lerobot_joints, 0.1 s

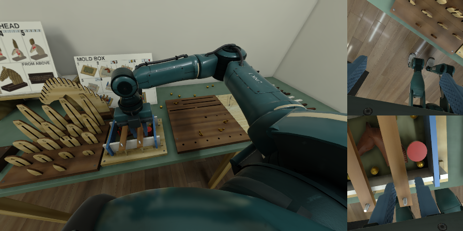R joints 98 30 -96 109 96 -86 96, 404 -80 89, -1 0 -100, -31 -95 1, 30. L joints -25 135 36 90 130 -92 25, 438 325 297, 0 0 -100, 0 -100 0, 110. Torso joints 376. Base. Head -31 43. Camera 100 -43 440, 62 -38 -68, -52 -85 0
{"right_j1.pos": 97.5, "right_j2.pos": 30.5, "right_j3.pos": -95.8, "right_j4.pos": 109.2, "right_j5.pos": 96.0, "right_j6.pos": -86.3, "right_j7.pos": 96.0, "right_grip.pos": 27, "left_j1.pos": -24.8, "left_j2.pos": 135.3, "left_j3.pos": 36.4, "left_j4.pos": 90.4, "left_j5.pos": 130.2, "left_j6.pos": -92.0, "left_j7.pos": 25.3, "left_grip.pos": 100, "t1.pos": 376.5, "forward.pos": 0.0, "left.pos": 0.0, "turn_left.pos": 0.0, "pan.pos": -31.5, "tilt.pos": 43.0}

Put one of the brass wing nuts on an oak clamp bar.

{"right_j1.pos": 99.2, "right_j2.pos": 37.6, "right_j3.pos": -95.4, "right_j4.pos": 114.6, "right_j5.pos": 97.2, "right_j6.pos": -87.6, "right_j7.pos": 80.4, "right_grip.pos": 47, "left_j1.pos": -24.8, "left_j2.pos": 135.3, "left_j3.pos": 36.4, "left_j4.pos": 90.5, "left_j5.pos": 130.2, "left_j6.pos": -92.0, "left_j7.pos": 25.4, "left_grip.pos": 100, "t1.pos": 376.8, "forward.pos": -0.1, "left.pos": -0.1, "turn_left.pos": 0.0, "pan.pos": -31.4, "tilt.pos": 43.0}
